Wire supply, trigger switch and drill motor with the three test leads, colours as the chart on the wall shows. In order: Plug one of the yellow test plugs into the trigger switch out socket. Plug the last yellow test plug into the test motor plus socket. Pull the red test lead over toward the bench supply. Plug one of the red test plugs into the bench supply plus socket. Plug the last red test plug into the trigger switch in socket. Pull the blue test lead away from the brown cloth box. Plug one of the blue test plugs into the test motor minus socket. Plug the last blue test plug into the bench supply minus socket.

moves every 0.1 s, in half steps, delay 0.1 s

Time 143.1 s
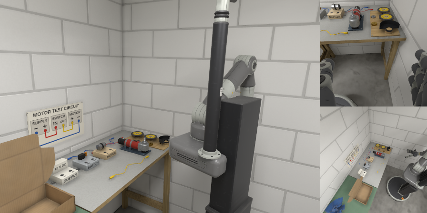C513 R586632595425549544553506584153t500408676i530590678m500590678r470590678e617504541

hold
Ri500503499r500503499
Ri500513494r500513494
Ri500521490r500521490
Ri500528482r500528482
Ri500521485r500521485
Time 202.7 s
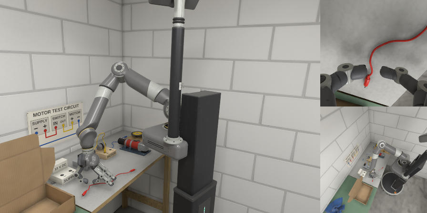C513 R412665502505600494600495494022t500476658i530622659m500522660r470624657e446518557

R495482464494524500500
R497494466494520500500i500502498
R498502474496514500500
R499506486498508500500
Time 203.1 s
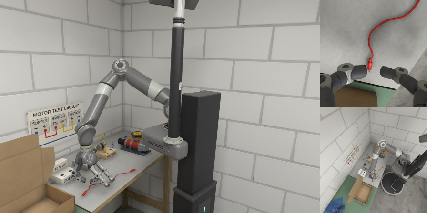C513 R411661495503599489597495477022t500476658i530625656m500522660r470625657e446517554

R498506496
hold
hold
R502504500
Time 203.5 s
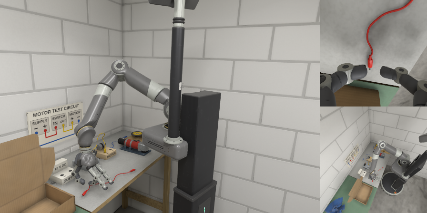C513 R411662494502599489597495475022t500476658i530625657m500522660r470625657e445518554

R500522500
R496540502500498500500
R494546502500496500500
R496542502498496502500
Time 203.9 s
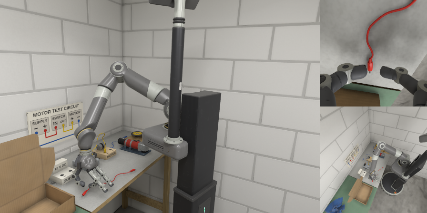C513 R410668494503599489597495476022t500476658i530625657m500522660r470625657e442523553

R498530502
R500520500
R500512500
R500508500
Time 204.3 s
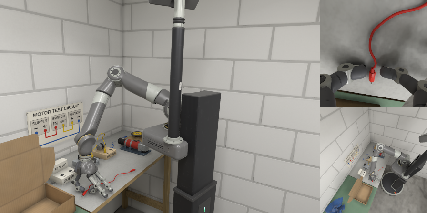C513 R410675494502599488597495478022t500476658i530625657m500522660r470625657e440527552

hold
hold
R502502502t500503501m500496500
R502500502t500504501m500495500
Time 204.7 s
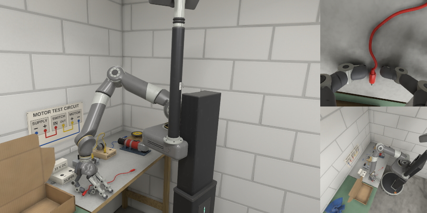C513 R410675494502599488597496478021t500477657i530625657m500521660r470625657e440527552

Rm500495500
Rt500504500m500495500
Rt500503500m500495500
Rt500503500m500495500
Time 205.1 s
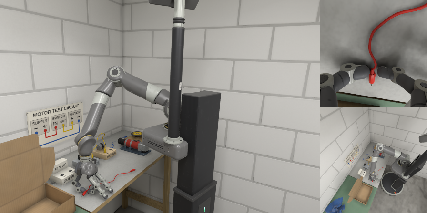C513 R410675494502599488597496478011t500481658i530625657m500515660r470625657e440527552

Rt500503500m500495500
Rt500504500m500495500
Rt500505497i500497503m500490494r500497502
Rt500513492i500493506m500479486r500494505
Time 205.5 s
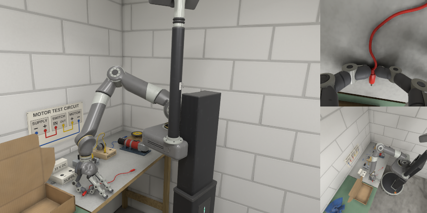C513 R410675494502599488597495478002t500484657i530624658m500510659r470623658e440527552

Rt500516490i500493506m500475482r500493506
Rt500512494i500493506m500481489r500492506
Rt500508497i500492506m500487493r500492506
R500496500t500507497i500492506m500488494r500492506
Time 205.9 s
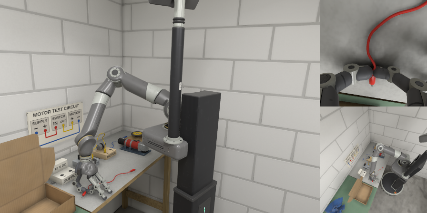C513 R410675494502599488597495478000t500486657i530617663m500509659r470615664e440527552

R500486500t500509495i500492506m500484491r500492505
R500474500t500512493i500492505m500481488r500492505
R502466500t500511494i500492505m500482489r500492505
R502464500t500508496m500487493r500492505
